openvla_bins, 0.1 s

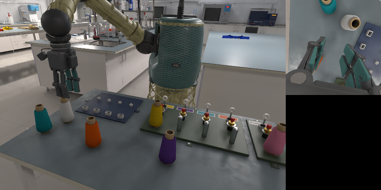R -279 -19 659, -2 90 42, 34 -39 85, 44. Camera 455, 3 -90 -43

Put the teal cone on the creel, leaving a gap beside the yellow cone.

110 130 127 128 128 128 100
